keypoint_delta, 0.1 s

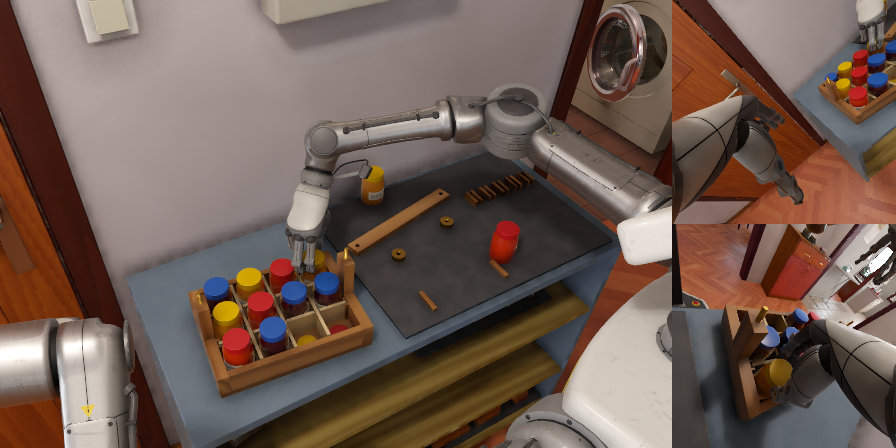R -34 845 824, 0 100 0, -35 0 -94, 40, tips 14 21 134, 26 77 135, 7 78 135, -11 46 60. L -316 678 426, 0 100 0, 35 0 -94, 104, tips 9 10 133, 25 -112 135, 7 -113 135, -11 -113 131. Base. Camera 944, 1 68 74, 100 -2 0

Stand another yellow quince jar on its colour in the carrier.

R500502500501500505498500496t498488500i499505500m500504500r500500500 L500500500 B500500500
